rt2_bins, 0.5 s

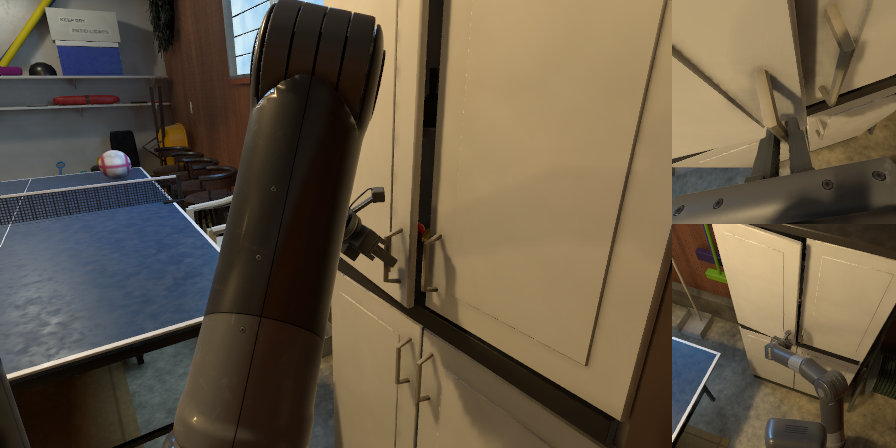R 538 390 1019, 75 -9 -66, -12 -99 0, 12. Camera 34 -214 1362, 50 80 -32, 85 -53 -2

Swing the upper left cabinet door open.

0 44 160 128 127 120 93 255
